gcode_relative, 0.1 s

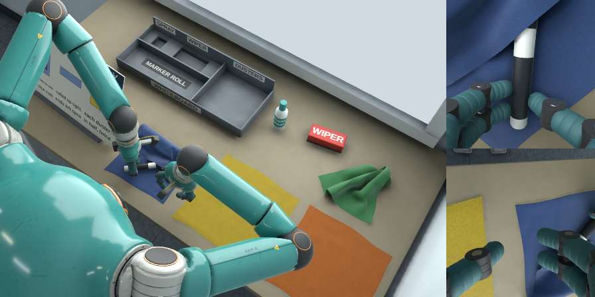R 337 -32 80, -1 31 -95, 0 95 31, 30, tips 0 -24 145, 12 23 147, -12 23 147. L 343 128 19, -1 0 -100, -67 -74 0, 14, tips 0 15 145, 12 -15 146, -12 -16 146. Base. Camera -84 -482 1264, 43 30 -85, 61 -79 3

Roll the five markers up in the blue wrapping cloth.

T1 G91 G1 X0.0 Y0.0 Z0.0 A0.0 B0.0 C0.0 S29.9
T2 G91 G1 X2.5 Y1.9 Z0.3 A-0.2 B0.2 C-2.0 S0.0
